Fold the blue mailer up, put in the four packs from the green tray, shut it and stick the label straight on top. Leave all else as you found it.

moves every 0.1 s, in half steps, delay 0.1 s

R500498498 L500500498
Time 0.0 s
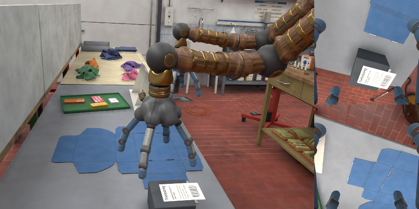C519 R532599595500600500469500405195t500390679i609500679m500609679r391500679e636535608 L507604441500600500531500595196t500610679i610500679m500390679r390500679e600540489

hold
R503498497 L500498498
L500496498
L499494498500498502500e498504493
L497492497500496502500e499508489
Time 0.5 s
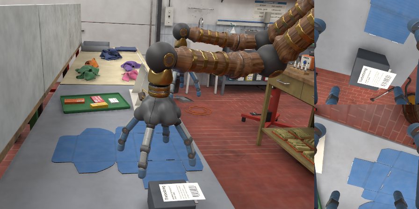C519 R533599595500600500469500405195t500390679i609500679m500609679r391500679e636535608 L507604441500600500531500595196t500610679i610500679m500390679r390500679e600540489

L494492499500496502500e498508491
L492492500499496504500e499508489
L492490500499496504500e499510487
L492488500499494504500e499512485
L491486502501494504500e500512484
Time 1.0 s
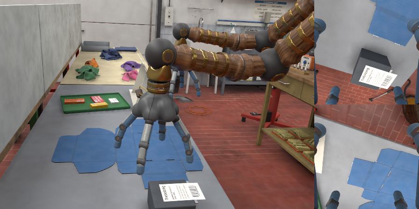C519 R533599595500600500469500405195t500390679i609500679m500609679r391500679e636535608 L505602441497600498527502596196t500610679i610500679m500390679r390500679e601542486

L491486504501494504500e500514482
L490484506499492504500e501516480
L490484508499492504500e501518480
L492484508499492506500e503518478
L493484513501492506500e506518475
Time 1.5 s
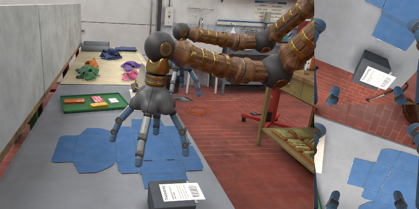C519 R533599595500600500469500405195t500390679i609500679m500609679r391500679e636535608 L502598443494600497520504598196t500610679i610500679m500390679r390500679e602547481

L496486516501492504500e505518472
L498486518501492504500e505520470
L499488520501492504500e505522470
L503490523501492502500e506522468
L507492529501494502500e507522465
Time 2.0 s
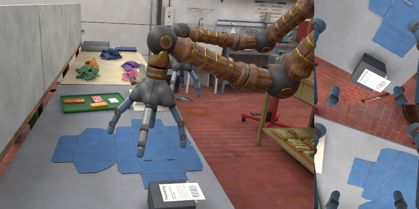C519 R533599595500600500469500405195t500390679i609500679m500609679r391500679e636535608 L500594449490599496511506599196t500610679i610500679m500390679r390500679e605553473

L511494531501494502500e509522463
L514496534e509520463
L518498537502498500500e507518463
L519502542504502499500e505518462
R500498498 L516506543506508499500e501516463
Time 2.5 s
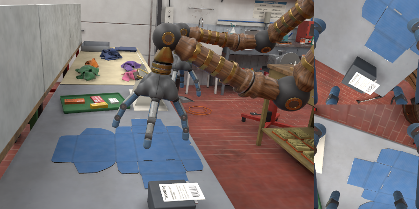C519 R533599595500600500469500405195t500390679i609500679m500609679r391500679e636535608 L503593459489599495507506600196t500610679i610500679m500390679r390500679e609559463

L514506543508514500500e498514467
L509506546511520499500e493510469
L504504544513526499500e486506472
L498502543515532499500e485502476
L494500540516534502500e482502479
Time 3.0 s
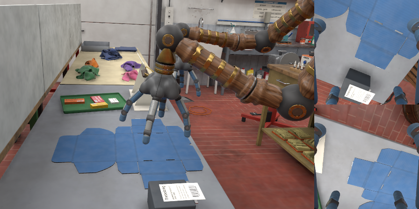C519 R532599595500600500469500405195t500390679i609500679m500609679r391500679e636535608 L506595473490599504525498597196t500610679i610500679m500390679r390500679e609563453

L491498537517536504500e482500481
L489496534517538504500e480500483
L490494533517538504500e480498483
L490494531519536507500e480498483
L492492531519536507500e480498481
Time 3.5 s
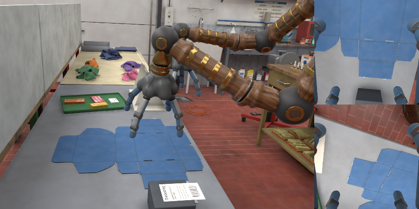C519 R532599595500600500469500405195t500390679i609500679m500609679r391500679e636535608 L504594484492597522557487581196t500610679i610500679m500390679r390500679e605564447

L497492530519538507500e480498481
L499492529519538507500e482500481
L501492529518536509500e482500479
L502492527518536509500e483500477
L506494524521536507500e485498478
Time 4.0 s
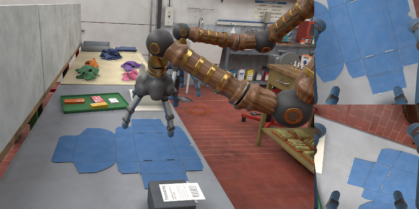C519 R532599595500600500469500405195t500390679i609500679m500609679r391500679e636535608 L503592494496592539582480554196t500610679i610500679m500390679r390500679e601564441

L509494523521534507500e487498478
L511494521520534509500e487500476
L516494520523532508500e489500477
L518492519523532508500e489500477
L518492517522532510500e489500477
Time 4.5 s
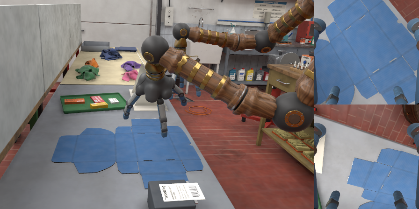C519 R532599595500600500469500405195t500390679i609500679m500609679r391500679e636535608 L506591501504584554595480524196t500610679i610500679m500390679r390500679e598564434

L519490515523530508500e489498477
L518486517523528508500e489498477
L518482517522526510500e487498476
L520478517520524509500e485496478
L518470517517522508500e481494479
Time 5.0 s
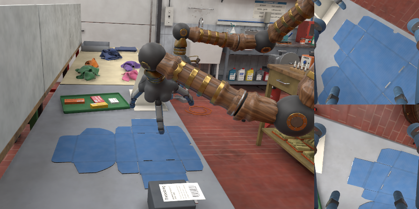C519 R532599595500600500469500405195t500390679i609500679m500609679r391500679e636535608 L512587508516572568599488490196t500610679i610500679m500390679r390500679e597565428

L516464518515520508500e474490479
L516458520510520509500e468488480
L513454522504518509500e462484480
L514452520498514508500e457482481
L515452516494512507500e457480481
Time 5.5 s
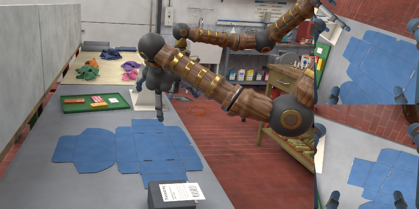C519 R532599595500600500469500405195t500390679i609500679m500609679r391500679e636535608 L516576514522568570596498471196t500610679i610500679m500390679r390500679e591563422

L517454514492510508500e456478479
L518456513489508510500e454474476
L520460509487508511500e452472476
L521466505485508511500e452472476
L524474502485506511500e454472476
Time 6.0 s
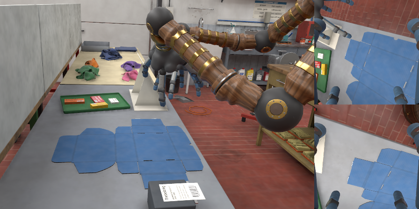C519 R532599595500600500469500405195t500390679i609500679m500609679r391500679e636535608 L521565518521577560593504463196t500610679i610500679m500390679r390500679e580557416

L525478498483504510500e457470473
L529484493483504510500e459470473
L530490489484504508500e464470472
L531496485484504508500e465470473
L530500480484504508500e466470471
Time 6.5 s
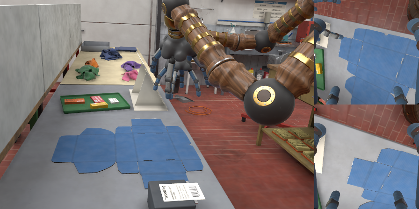C519 R532599595500600500469500405195t500390679i609500679m500609679r391500679e636535608 L528562516514588546591507459196t500610679i610500679m500390679r390500679e570550408

L530506477484502506500e468472472
L531508475484502506500e472470472
L529510472484502506500e474470473
L530514470484502504500e476472473
L530516468484502504500e478474474
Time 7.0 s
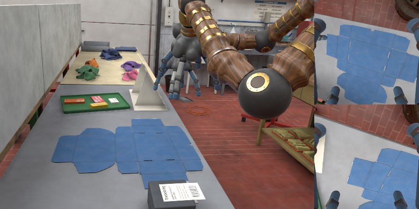C519 R532599595500600500469500405195t500390679i609500679m500609679r391500679e636535608 L536564509508595532590507457196t500610679i610500679m500390679r390500679e563543399

L527516465484502504500e480474474
L527516465485500502500e481474475
L528516464487500503500e483476475
L526518463487500503500e485478476
L523518465487500503500e487478478
